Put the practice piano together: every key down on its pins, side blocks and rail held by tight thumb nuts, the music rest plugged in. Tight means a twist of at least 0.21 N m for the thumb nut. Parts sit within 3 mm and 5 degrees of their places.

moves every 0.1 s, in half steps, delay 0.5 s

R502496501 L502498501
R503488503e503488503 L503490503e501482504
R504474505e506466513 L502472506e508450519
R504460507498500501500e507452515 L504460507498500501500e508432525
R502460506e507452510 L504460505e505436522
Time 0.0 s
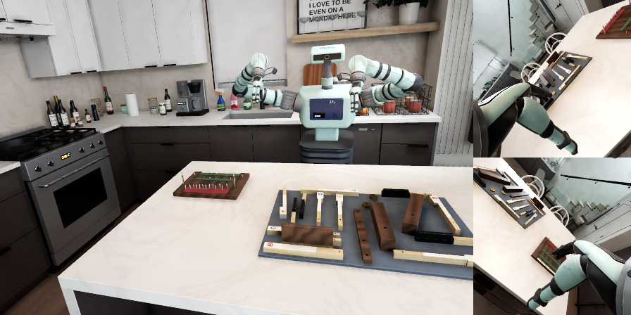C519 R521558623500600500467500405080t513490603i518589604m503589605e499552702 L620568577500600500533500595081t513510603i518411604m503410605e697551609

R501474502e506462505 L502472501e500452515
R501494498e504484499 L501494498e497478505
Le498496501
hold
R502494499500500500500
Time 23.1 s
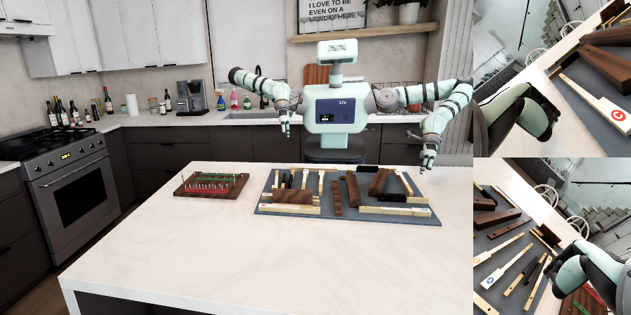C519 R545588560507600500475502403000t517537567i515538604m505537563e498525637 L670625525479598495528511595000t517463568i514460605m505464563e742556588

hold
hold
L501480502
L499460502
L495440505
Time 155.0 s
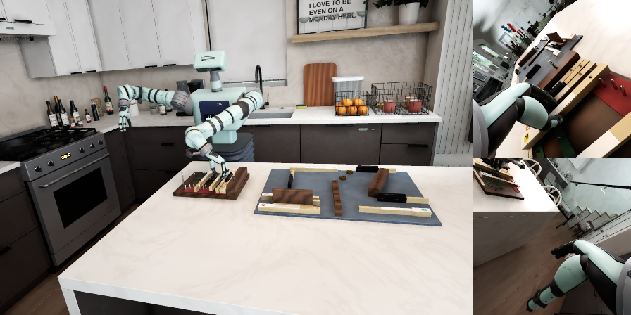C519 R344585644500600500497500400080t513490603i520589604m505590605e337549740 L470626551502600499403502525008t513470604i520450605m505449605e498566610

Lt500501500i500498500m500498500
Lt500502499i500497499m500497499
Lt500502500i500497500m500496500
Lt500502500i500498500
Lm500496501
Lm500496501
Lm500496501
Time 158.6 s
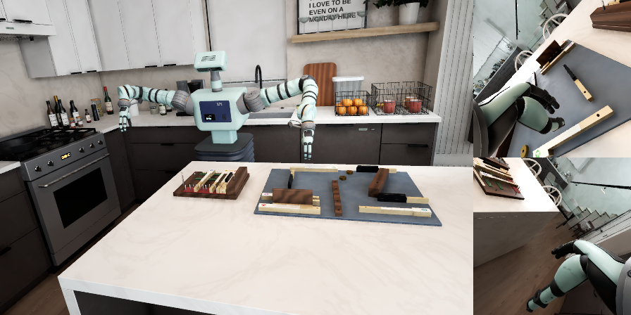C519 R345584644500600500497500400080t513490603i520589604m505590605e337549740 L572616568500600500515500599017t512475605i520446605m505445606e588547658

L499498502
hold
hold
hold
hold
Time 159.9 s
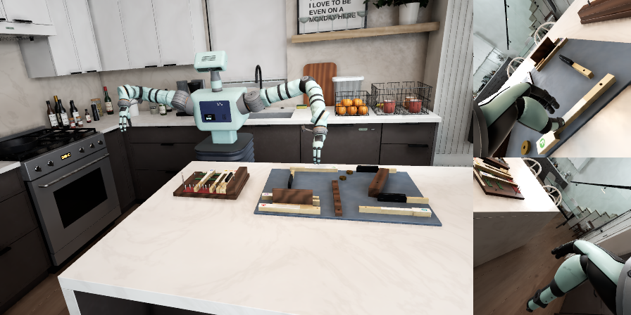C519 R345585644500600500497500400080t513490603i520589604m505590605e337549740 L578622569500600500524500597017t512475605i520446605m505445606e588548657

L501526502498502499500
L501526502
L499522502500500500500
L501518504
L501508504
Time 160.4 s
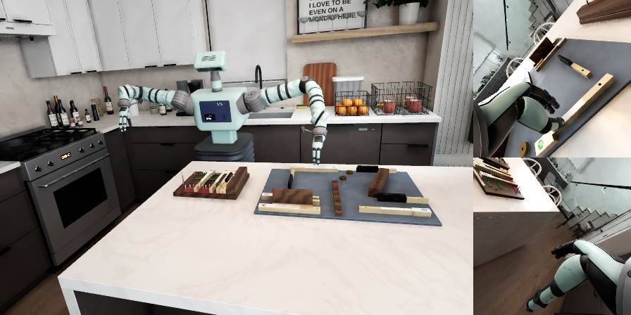C519 R345585644500600500497500400080t513490603i520589604m505590605e337549740 L578625569500600500525500597017t512475605i520446605m505445606e587549656

hold
hold
Lt500497500i500503500m500503500
Lt500495500i500505500m500506500
Lt500495500
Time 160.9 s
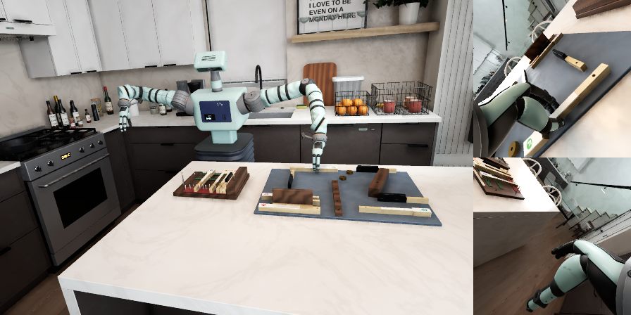C519 R345585644500600500497500400080t513490603i520589604m505590605e337549740 L578631569500600500526500597017t512475605i520446605m505445606e587551654

Lt500495500i500505500m500506500
Lt500498499i500501499m500502499
Lt501494498i500502499m500503498
Lt501490496i499504498m500504497
Lt501488496m500505497
Li499505499
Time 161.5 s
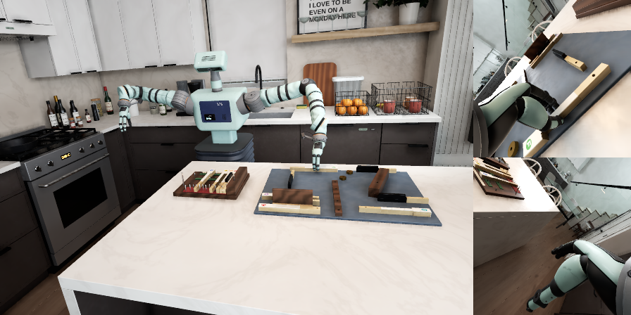C519 R345585644500600500497500400080t513490603i520589604m505590605e337549740 L578631569500600500526500597009t512472605i520450606m505450606e587551654

hold
L501488502i499505498
L501476502
L499466502
L499460502
L500462500
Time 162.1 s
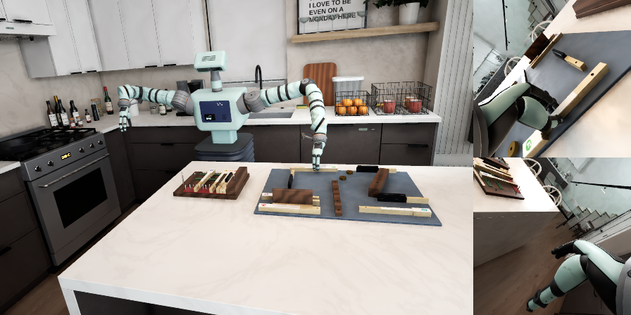C519 R345584644500600500497500400080t513490603i520589604m505590605e337549740 L578631569500600500526500597008t513471604i520450605m506450605e587551654

L501468502
L499480502
hold
hold
L494482502500498500500
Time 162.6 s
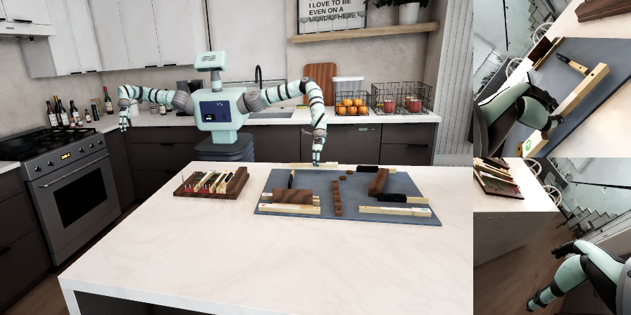C519 R345584644500600500497500400080t513490603i520589604m505590605e337549740 L578624569500600500526500597008t513471604i520450605m506450605e588548657

L484466501500494500500
L462464497500486500500
L438468493500476500500
L414480490500468500500
L400490487500460500500
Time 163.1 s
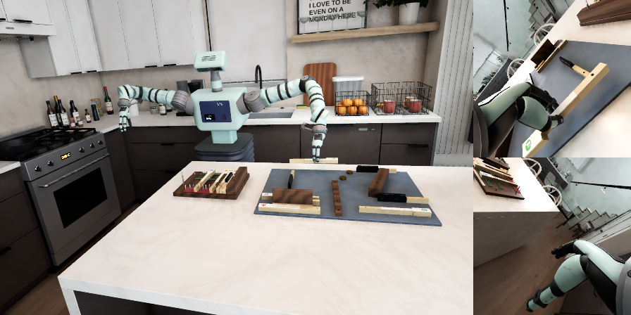C519 R345585644500600500497500400080t513490603i520589604m505590605e337549740 L578621569500600500525500597008t513471604i520450605m506450605e588547658

L396494484500458500500e480512445
L393496483498456501500
L394494485498456501500
L394496487498456501500
L392496488500458500500
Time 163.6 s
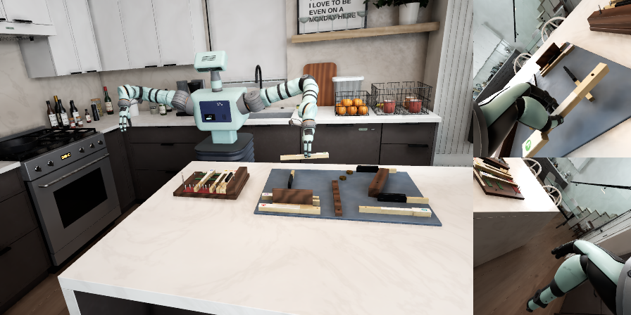C519 R345584644500600500497500400080t513490603i520589604m505590605e337549740 L562614567501600500505499600008t513471604i520450605m506450605e586548655

L392498488500458500500
L394498487500456500500
L394498487500456500500
L394496487500458500500e381496428
L394496487498458499500
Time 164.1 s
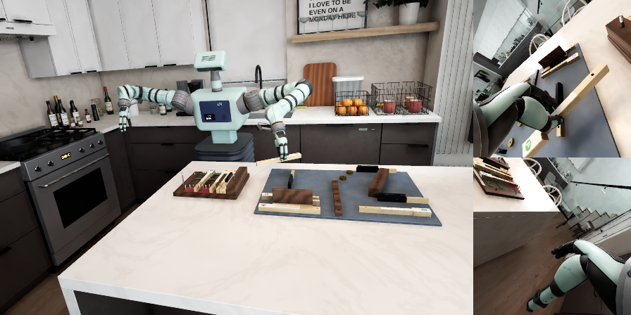C519 R345585644500600500497500400080t513490603i520589604m505590605e337549740 L533614562501600500465500594008t513471604i520450605m506450605e574552633

L394496487498458499500
L396496486498458501500
L399496488498458501500
L402498487500460500500
L418502489500468500500
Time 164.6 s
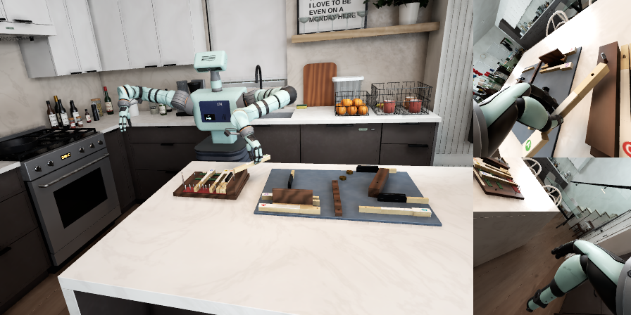C519 R345585644500600500497500400080t513490603i520589604m505590605e337549740 L503614558501600501431500572008t513471604i520450605m506450605e545553613

L435508492498474501500
L462518497496484501500
L485524500498492501500
L498516501
hold
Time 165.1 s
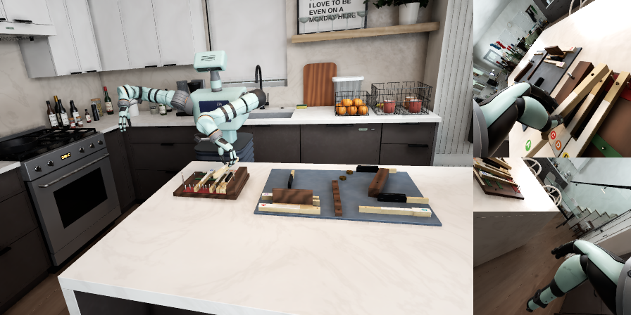C519 R344585644500600500497500400080t513490603i520589604m505590605e337549740 L475614554501600501408501540008t513471604i520450605m506450605e508555609

hold
hold
hold
hold
L507496502
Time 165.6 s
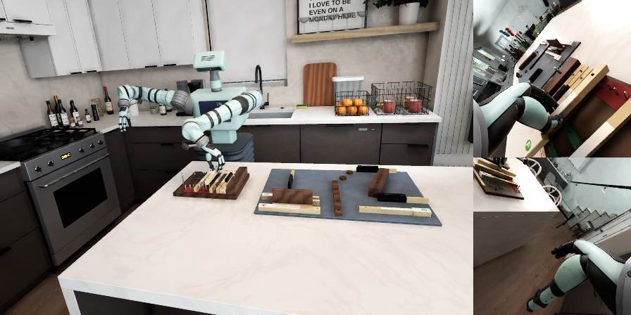C519 R344585644500600500497500400080t513490603i520589604m505590605e337549740 L467618553501600501404501529008t513471604i520450605m506450605e497561610

hold
hold
L505496503
hold
hold
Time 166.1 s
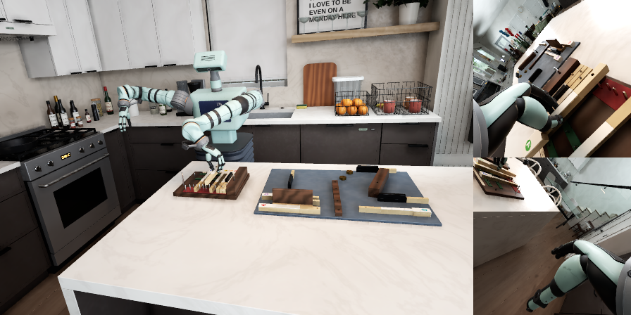C519 R344585644500600500497500400080t513490603i520589604m505590605e337549740 L467618553501600500405501530008t513471604i520450605m506450605e498561610

L503504503498500499500
L501510504
hold
L503500503
hold
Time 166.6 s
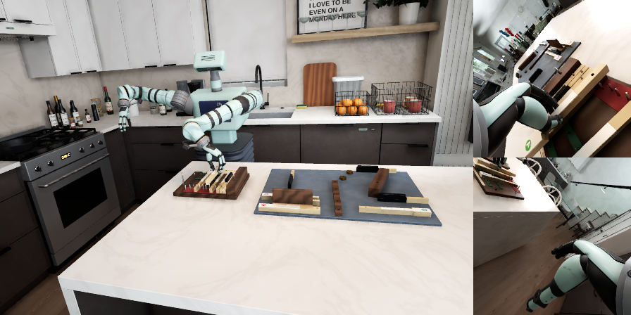C519 R344585644500600500497500400080t513490603i520589604m505590605e337549740 L467618553501600500405501530008t513471604i520450605m506450605e498560610

hold
hold
L502502501
L501506502498498501500
L501506502
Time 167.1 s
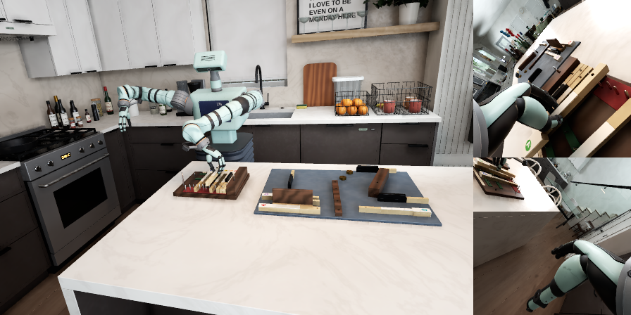C519 R344585644500600500497500400080t513490603i520589604m505590605e337549740 L467620553502600499405502530008t513471604i520450605m506450605e498561610

L502504501499500498500
L505502503
hold
hold
hold
hold
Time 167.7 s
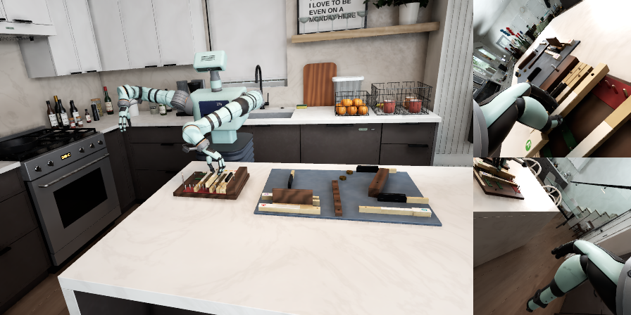C519 R344585644500600500497500400080t513490603i520589604m505590605e337549740 L467622553502600499404503529008t513471604i519450605m506450605e497563610

L501496502501498502500
hold
L502500501
L503504503
L503506503494502502500e499494498
L504508505488500503500e506482498
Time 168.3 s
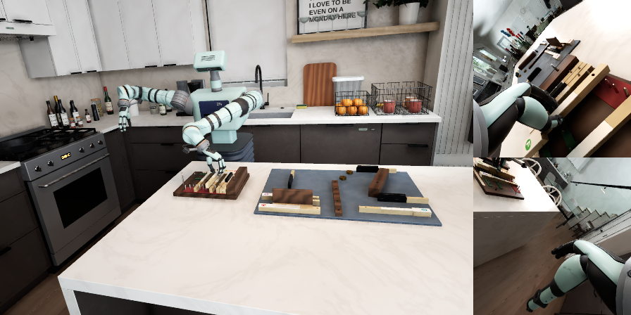C519 R344585644500600500497500400080t513490603i520589604m505590605e337549740 L467622553502600499404503529008t513471604i519450605m506450605e497563610

L506502505e502486499
L505498503498500501500
hold
hold
hold
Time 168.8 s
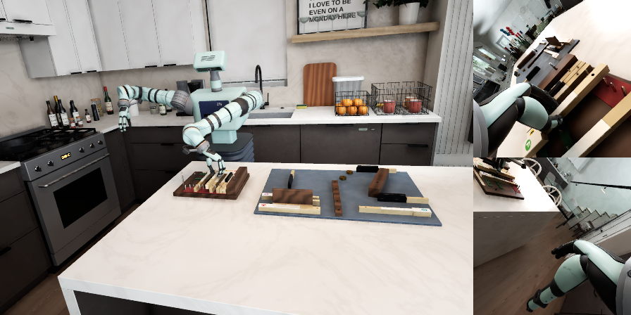C519 R344585644500600500497500400080t513490603i520589604m505590605e337549740 L467624553501600495404503528008t513471604i519450605m506451605e498561610

hold
Lt500492497i500503499m499503499
Lt500497499i500501500m500501500
Lt500501500i500499500m500499500
Lt500501500i500499500m500498500
Lt500501500i500498500m500497500
Lt500502500i500497500m500497500
hold
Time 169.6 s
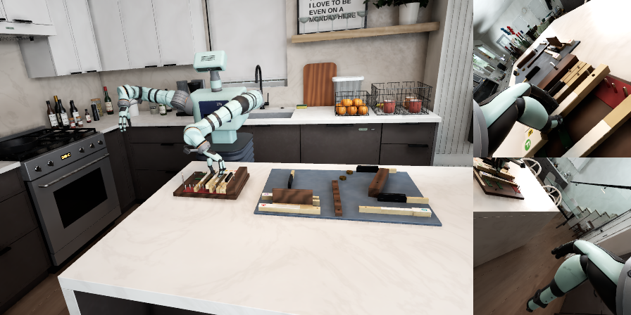C519 R344585644500600500497500400080t513490603i520589604m505590605e337549740 L467624553501600494404503528008t512471604i520450605m505451605e498560610

Li500499500m500497501
hold
Li500501500m501498501
hold
hold
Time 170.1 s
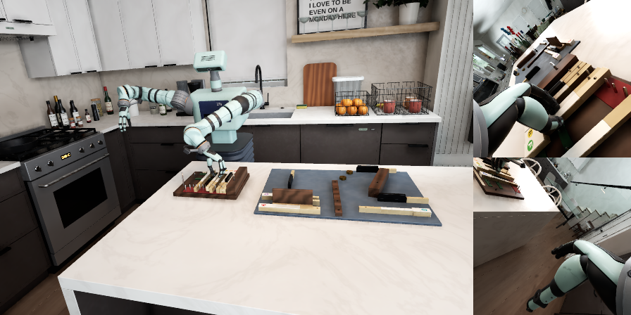C519 R344585644500600500497500400080t513490603i520589604m505590605e337549740 L467624553501600494404503528013t512474604i520447605m505448604e498560610

L502480501m500498501
L509460502
L537456500t500501500i500499500
L568464497
L592480494502500501500
L606492492504500501500i500499500
L610498491
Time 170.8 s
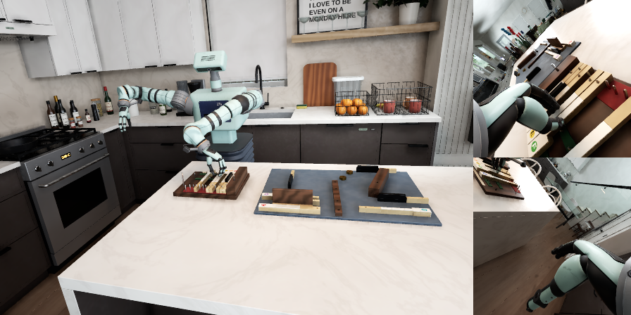C519 R344585644500600500497500400080t513490603i520589604m505590605e337549740 L468620553501600494404503528015t512475604i520448605m506446606e499558610

L610498491504498499500
L610496491
L610496493
L608496494502500501500
L610498491504500501500
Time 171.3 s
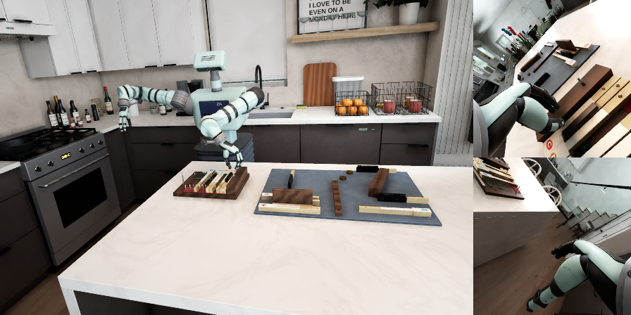C519 R345585644500600500497500400080t513490603i520589604m505590605e337549740 L492616550500600495404502529017t512475604i520446605m506445606e521551609

L610498491
L606498492502498499500
L598500492502498499500
L584504494502500499500
L558514498
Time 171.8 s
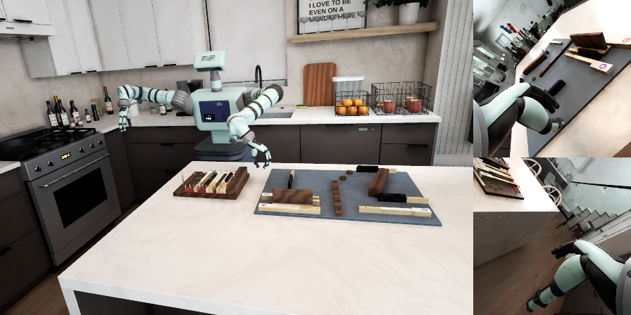C519 R344585644500600500497500400080t513490603i520589604m505590605e337549740 L521616548500600498404501528017t512475604i520446605m506445606e542550613

L531520499
L513512500
hold
hold
hold
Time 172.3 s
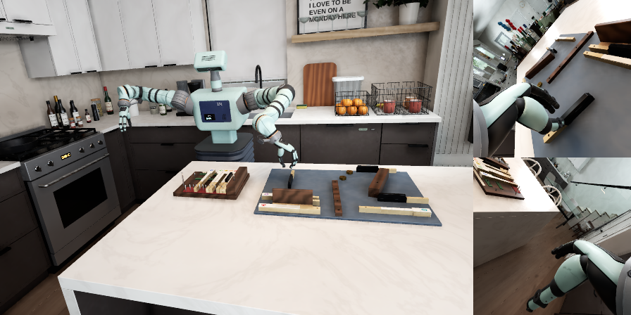C519 R345585644500600500497500400080t513490603i520589604m505590605e337549740 L545618546500600500404500528017t512475604i520446605m506445606e554553617

L501498502
L501498502
hold
hold
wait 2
L499496502e493496496
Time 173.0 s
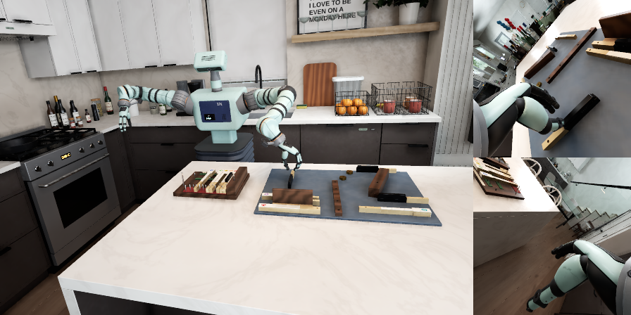C519 R345585644500600500497500400080t513490603i520589604m505590605e337549740 L547620545501600500404500528017t512475604i520446605m506445606e554554617

Le490494495
hold
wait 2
L499510502501498502500
L499522502
L499528502500498500500
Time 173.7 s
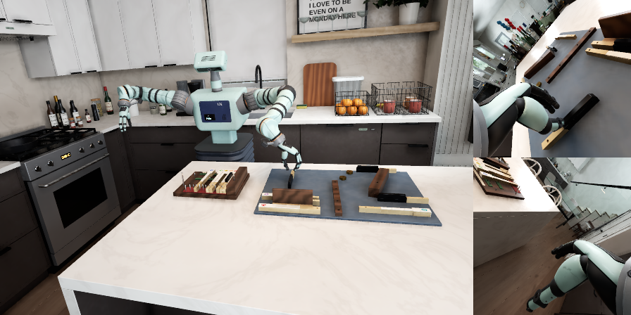C519 R345584644500600500497500400080t513490603i520589604m505590605e337549740 L546620545501600500404501528017t512475604i520446605m506445606e554553617

L499528504
L501524504
L501518502
L501508502
L501500502
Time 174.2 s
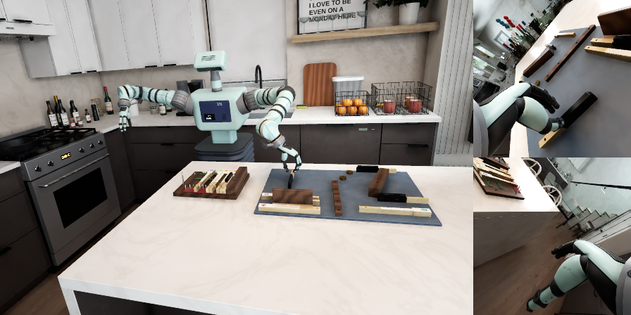C519 R345585644500600500497500400080t513490603i520589604m505590605e337549740 L546623545500600501404500527017t512475604i520446605m506445606e553555616

hold
hold
Lt501495500i500504500m500506499
hold
hold
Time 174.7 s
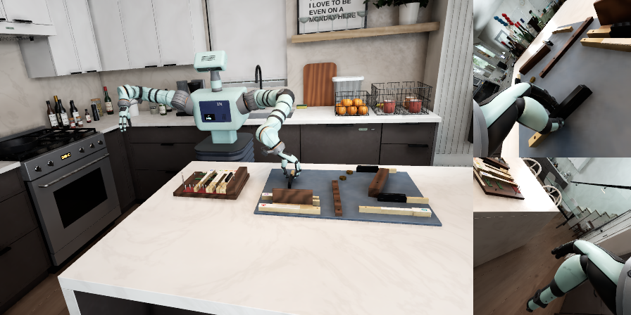C519 R345585644500600500497500400080t513490603i520589604m505590605e337549740 L546629546500600501404500526017t512475604i520446605m506445606e552557615

Lt500496500i500504500m500505500
Lt500501500i500504500m499500500
Li500504500
Lt500496499i500500499m499502499
Lt501490497i499501499m500504498
Lt501486496i499502499m500506498
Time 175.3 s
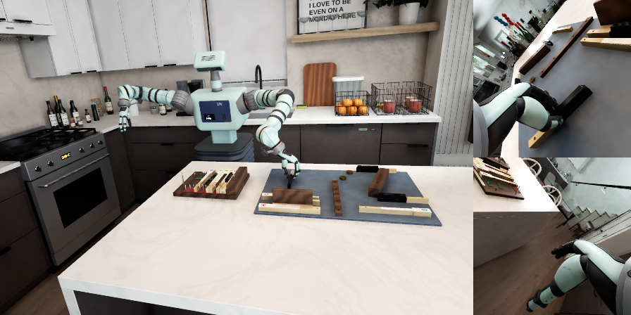C519 R345585644500600500497500400080t513490603i520589604m505590605e337549740 L546629546500600500404500526009t513471605i520450605m506450605e552557615

Lt501488496i499504499m500505498
Lt501490497
L501492502
L501482502
L501470504
